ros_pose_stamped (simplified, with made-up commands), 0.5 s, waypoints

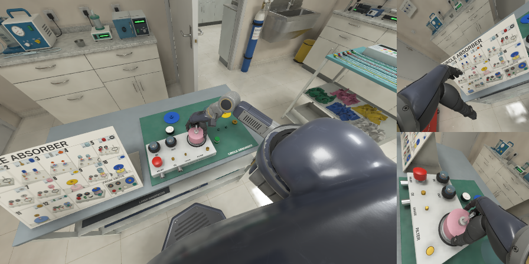R 431 -218 101, -8 14 -99, 81 59 2, 51, tips 15 0 125, 15 87 126, 6 45 63, -10 43 56, -22 42 51. L 319 370 309, 0 0 -100, -100 0 0, 96, tips 15 12 123, 21 -106 124, 4 -106 125, -13 -107 122, -28 -104 102. Base. Head -30 54. Camera 96 -37 630, 51 -30 -81, -50 -86 0
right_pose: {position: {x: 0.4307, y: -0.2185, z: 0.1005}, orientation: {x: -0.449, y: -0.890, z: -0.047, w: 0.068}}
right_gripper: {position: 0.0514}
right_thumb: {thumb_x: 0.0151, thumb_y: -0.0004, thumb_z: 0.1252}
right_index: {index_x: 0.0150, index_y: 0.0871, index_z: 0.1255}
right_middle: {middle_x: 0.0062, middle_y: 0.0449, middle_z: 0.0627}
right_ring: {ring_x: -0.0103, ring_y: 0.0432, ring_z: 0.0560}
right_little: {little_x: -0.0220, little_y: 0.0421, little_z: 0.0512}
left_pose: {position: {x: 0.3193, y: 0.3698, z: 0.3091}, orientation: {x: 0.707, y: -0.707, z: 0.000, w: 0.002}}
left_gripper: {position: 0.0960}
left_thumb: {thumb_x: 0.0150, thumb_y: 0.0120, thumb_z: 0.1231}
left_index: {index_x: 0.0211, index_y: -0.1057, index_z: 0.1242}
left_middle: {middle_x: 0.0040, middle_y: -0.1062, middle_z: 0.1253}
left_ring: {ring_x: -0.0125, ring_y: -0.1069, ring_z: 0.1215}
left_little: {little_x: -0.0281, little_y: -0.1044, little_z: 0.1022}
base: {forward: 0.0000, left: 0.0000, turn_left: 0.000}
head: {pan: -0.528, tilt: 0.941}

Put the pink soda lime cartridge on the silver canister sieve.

right_pose: {position: {x: 0.4306, y: -0.2193, z: 0.1059}, orientation: {x: -0.449, y: -0.890, z: -0.046, w: 0.068}}
right_gripper: {position: 0.0607}
right_thumb: {thumb_x: 0.0147, thumb_y: -0.0076, thumb_z: 0.1245}
right_index: {index_x: 0.0148, index_y: 0.0963, index_z: 0.1255}
right_middle: {middle_x: 0.0062, middle_y: 0.0444, middle_z: 0.0641}
right_ring: {ring_x: -0.0104, ring_y: 0.0428, ring_z: 0.0569}
right_little: {little_x: -0.0213, little_y: 0.0412, little_z: 0.0520}
left_pose: {position: {x: 0.3194, y: 0.3699, z: 0.3093}, orientation: {x: 0.707, y: -0.707, z: 0.000, w: 0.001}}
